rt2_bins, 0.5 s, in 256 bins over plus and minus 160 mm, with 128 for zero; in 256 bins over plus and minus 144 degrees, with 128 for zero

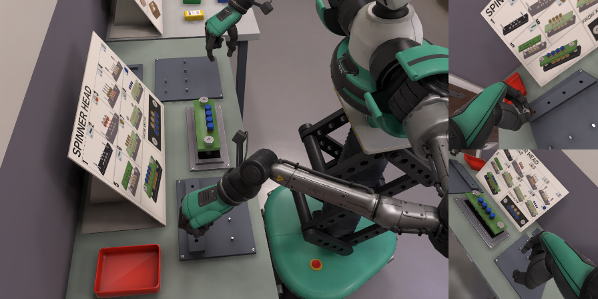R 411 -198 134, 0 0 -100, 94 35 0, 25, tips 16 19 124, 15 74 125, 6 44 74, -10 40 66, -21 39 60. L 510 336 82, 1 1 -100, -100 0 -1, 4, tips 16 -37 124, 23 -57 125, 6 -56 126, -10 -41 58, -21 -40 53. Base. Camera 522 783 808, -9 -67 -74, -99 11 2

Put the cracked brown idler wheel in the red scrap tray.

0 128 128 128 128 128 128 189 128 128 128 128 128 128 128 128 128 128 128 128 128 128 128 215 161 128 128 128 128 255 128 125 127 128 130 127 128 130 128 128 126 127 128 127 127 128 128 128
